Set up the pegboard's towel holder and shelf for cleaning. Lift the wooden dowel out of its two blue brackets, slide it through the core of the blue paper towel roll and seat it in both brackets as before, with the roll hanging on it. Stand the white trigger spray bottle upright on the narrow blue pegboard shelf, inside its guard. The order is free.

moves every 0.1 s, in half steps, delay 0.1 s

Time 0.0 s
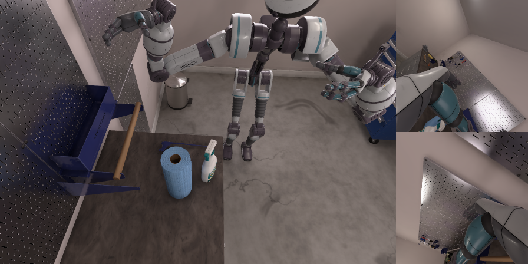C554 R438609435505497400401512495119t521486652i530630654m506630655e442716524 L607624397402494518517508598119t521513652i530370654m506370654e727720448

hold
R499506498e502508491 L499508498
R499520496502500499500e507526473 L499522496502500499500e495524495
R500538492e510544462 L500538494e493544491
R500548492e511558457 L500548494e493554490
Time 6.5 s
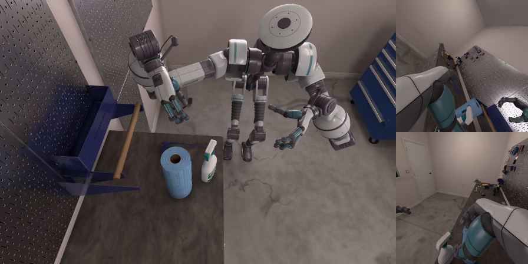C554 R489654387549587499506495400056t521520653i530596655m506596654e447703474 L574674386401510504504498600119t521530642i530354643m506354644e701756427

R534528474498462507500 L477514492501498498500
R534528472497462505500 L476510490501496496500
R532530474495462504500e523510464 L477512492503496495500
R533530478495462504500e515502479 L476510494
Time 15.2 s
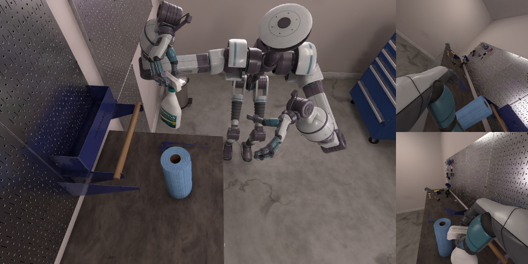C554 R472645420529584453429485431017t522538653i529575654m505574654e435701504 L555683380402520497496495600119t521530642i530354643m506354644e686753421

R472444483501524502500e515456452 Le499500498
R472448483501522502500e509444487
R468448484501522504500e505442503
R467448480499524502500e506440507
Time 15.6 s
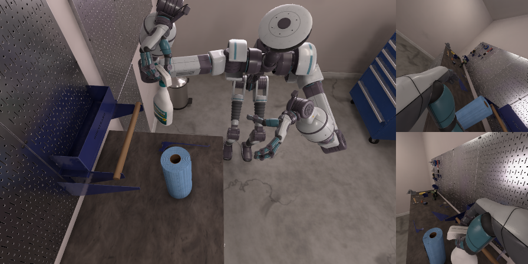C554 R465634416520584450419486444017t522538653i529575654m505574654e437690498 L555683380402520497496495600119t521530642i530354643m506354644e686753420

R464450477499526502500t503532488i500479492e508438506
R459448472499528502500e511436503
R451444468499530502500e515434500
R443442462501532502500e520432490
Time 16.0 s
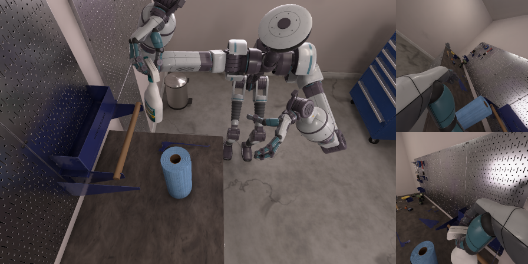C554 R456624410510584447409486460017t521538653i530575654m505575654e439677499 L555683380402520497496495600119t521530642i530354643m506354644e686754420

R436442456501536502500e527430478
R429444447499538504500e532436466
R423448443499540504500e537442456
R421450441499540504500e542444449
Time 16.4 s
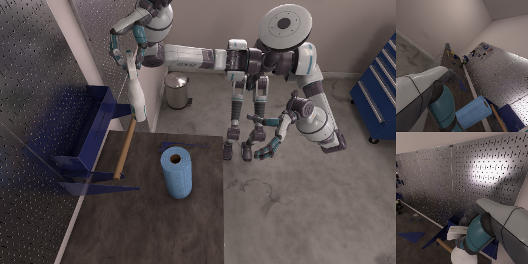C554 R438612399495585447402487488017t521538653i531575654m505575654e446664493 L555683380402520497496495600119t521530642i530354643m506354644e686754420

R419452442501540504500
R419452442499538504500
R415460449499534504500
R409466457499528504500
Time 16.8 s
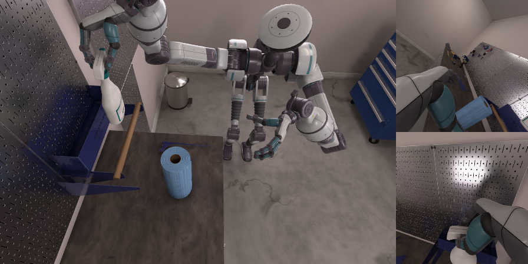C554 R421604389483585450401487511017t521538653i531575654m505575655e457652481 L555683380402520497496495600119t521530642i530354643m506354644e686753420

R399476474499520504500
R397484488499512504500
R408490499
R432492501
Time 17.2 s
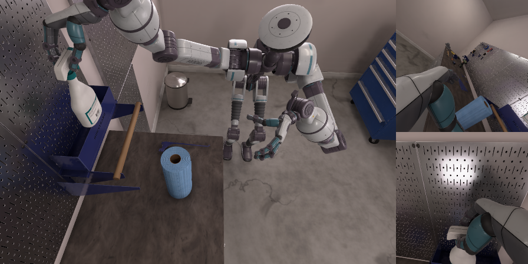C554 R400601385478585453404488523017t521538653i531575654m505575655e465644475 L555683380402520497496495600119t521530642i530354643m506354644e686753420

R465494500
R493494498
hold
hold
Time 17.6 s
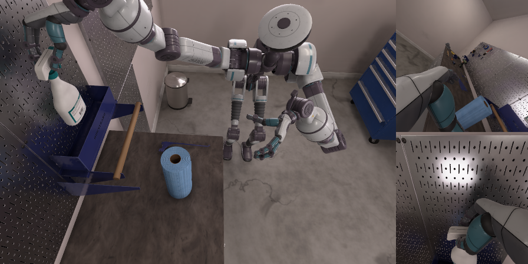C554 R392601385477585453404487524017t520538653i531575654m505575655e466643474 L555683380402520497496495600119t521530642i530354643m506354644e686753420

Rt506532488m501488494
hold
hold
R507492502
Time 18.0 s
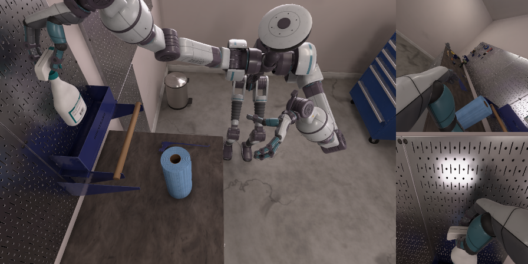C554 R392601385476585452404486524017t521538653i531575654m505575654e466644474 L555683380402520497496495600119t521530642i530354643m506354644e686753420

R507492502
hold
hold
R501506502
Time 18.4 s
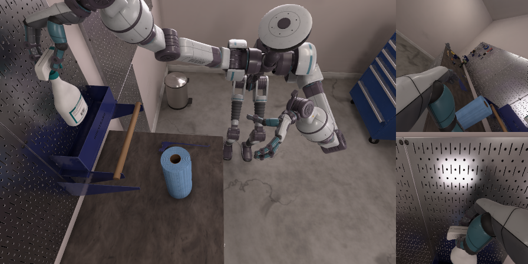C554 R393600385476585452404486524017t521538653i531575654m505574654e466644474 L555683380402520497496495600119t521530642i530354643m506354644e686753420

R497520503499500498500
R493540504497502497500
R491554505495502495500
R493570506495500495500
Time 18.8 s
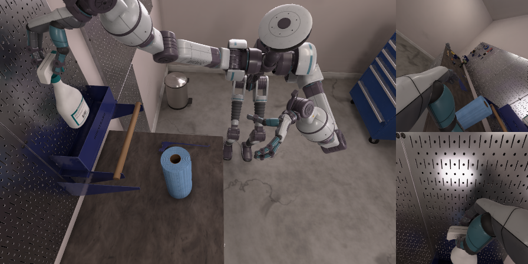C554 R392609385477584451404488525017t521538653i531575654m505574654e459652477 L555683380402520497496495600119t521530642i530354643m506354644e686753420

R497584505495498495500e442576537
R499590504e446574542
R501584504
R503558503
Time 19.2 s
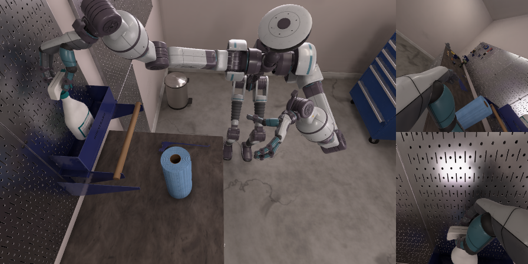C554 R391625385479583448404491525017t521538653i531575654m505574654e448667485 L555683380402520497496495600119t521530642i530354643m506354644e686753420

R505532503
R505512503
R505506503
R501506502
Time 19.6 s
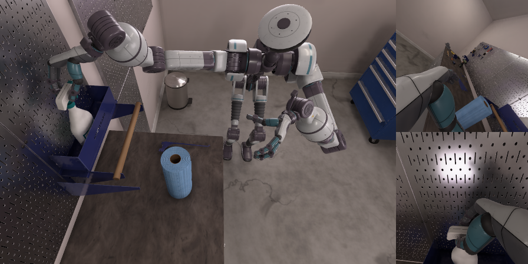C554 R391632385479583448403491524016t521538653i531575654m505574654e446671487 L555683380402520497496495600119t521530642i530354643m506354644e686753420

hold
hold
hold
R499508496t503524492i498484494m501492496
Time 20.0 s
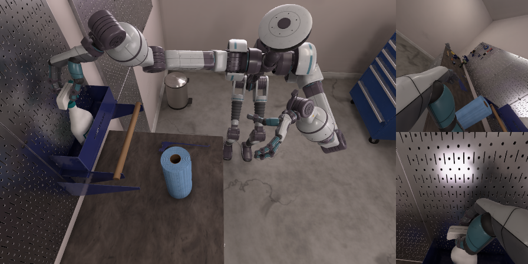C554 R391632385479583448403491524016t522538653i531575654m505574654e446672487 L555683380402520497496495600119t521530642i530354643m506354644e686753420

Rt501508498i499495499m500497499
Rt500499500i501500500m500501500
R497508497501502498500i501500500
Ri500501500m500501500
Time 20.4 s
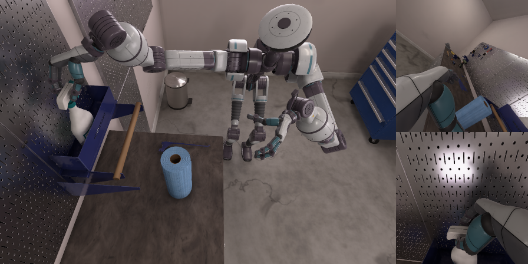C554 R391633385480583448403492525019t522536653i531577655m505575654e446672487 L555683380402520497496495600119t521530642i530354643m506354644e686754420

Rt500499500m500501500
Rt500498500i500503500m500503500
Rt500494500i500507500m500509500
Rt500493500i499508500m501511500
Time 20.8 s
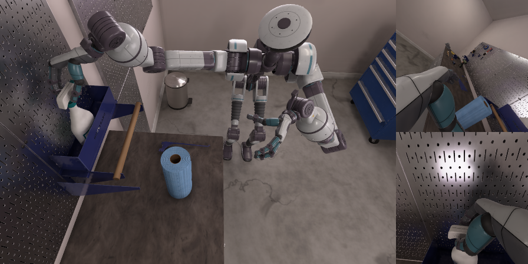C554 R391633385480583449404492525026t522533653i531580655m505579654e446672486 L555683380402520497496495600119t521530642i530354643m506354644e686753420

Rt500497500i499505500m501510500
Ri499501500
Rt500502500m500501500
Rm500497500
Ri500499499m500496500
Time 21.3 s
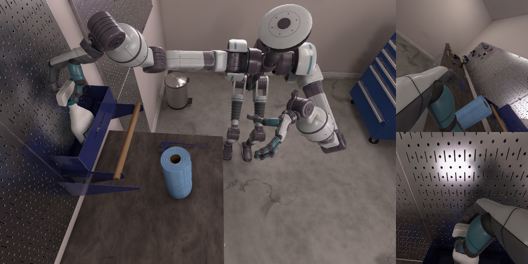C554 R391633385480583449404492525036t522531653i530585655m506589654e446672486 L555683380402520497496495600119t521530642i530354643m506354644e686753420

hold
hold
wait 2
R498500501
R498502499
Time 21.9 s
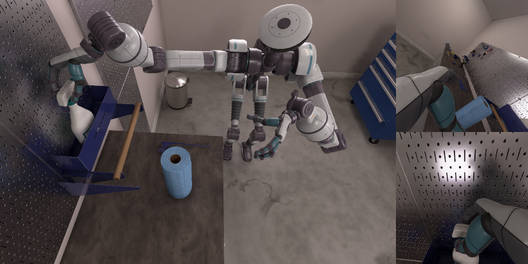C554 R391633385480583449404492525033t522531653i530585654m506585654e446672486 L555683380402520497496495600119t521530642i530354643m506354644e686753420

Rm500499500
hold
R500500500
R500498500t500497500i500503500m500502500
R503482503t500495500i500506500m500506500
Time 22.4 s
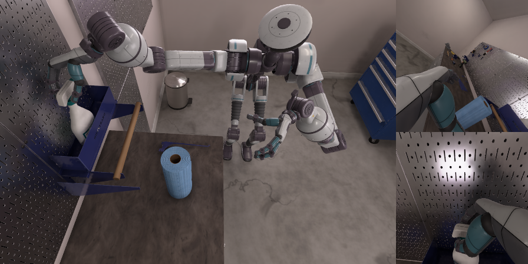C554 R391633385480583449404492525033t522531653i530585654m506585654e446672486 L555683380402520497496495600119t521530642i530354643m506354644e686753420

R505464509m500506500
R508444514t500497500m500505500
R511432518m500501500e521458492 L500502500
R522428519499498504500m500499500e518458497 L482512495500498500500
